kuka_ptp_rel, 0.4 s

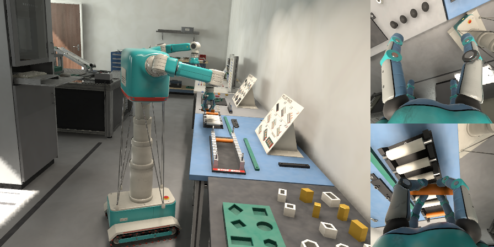R joints 75 32 -77 94 79 -83 -19, 437 -79 101, 1 0 -100, -10 99 0, 28, tips 0 -21 122, 20 0 122, 0 21 122, -21 0 122. L joints 80 71 -62 96 -81 99 -46, 472 335 297, 0 0 -100, 0 -100 0, 126, tips 0 73 123, 73 0 123, 0 -73 123, -73 0 123. Torso joints 482. Base. Camera -395 -1897 559, 33 90 -27, 94 -33 6

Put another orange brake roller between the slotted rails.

R: PTP_REL {A1 -0.01, A2 0.06, A3 0.01, A4 0.14, A5 -0.03, A6 -0.01, A7 0.08}
R: GRIP(13.5)
L: PTP_REL {A1 0.00, A2 0.11, A3 0.04, A4 0.20, A5 0.04, A6 0.00, A7 0.11}
SET_base({forward -19.9, left 5.9, turn_left -7.21})
